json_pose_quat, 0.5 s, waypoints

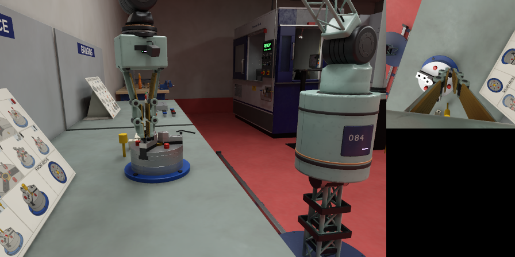R 263 -780 151, 0 0 -100, 31 -95 0, 12. Camera 977 -755 307, -96 15 -22, 15 99 -1
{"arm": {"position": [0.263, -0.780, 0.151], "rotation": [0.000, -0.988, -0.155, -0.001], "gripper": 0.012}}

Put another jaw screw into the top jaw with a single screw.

{"arm": {"position": [0.264, -0.780, 0.137], "gripper": 0.000}}
